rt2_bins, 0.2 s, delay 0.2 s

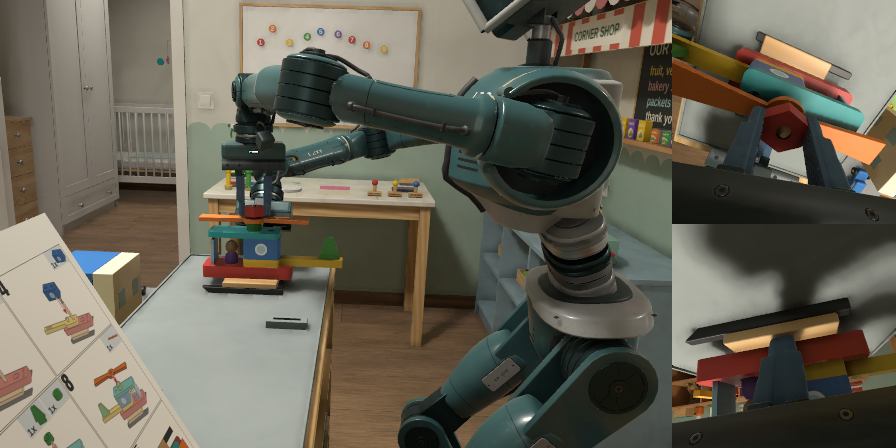R 504 -53 46, -5 65 -75, -100 -9 -2, 0. L 500 -7 158, -1 0 -100, 96 26 -1, 34. Base. Camera 229 1005 391, 11 -96 -24, -99 -13 3

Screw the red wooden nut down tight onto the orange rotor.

0 128 128 128 128 128 128 254 128 129 128 127 127 39 255 128 128 128
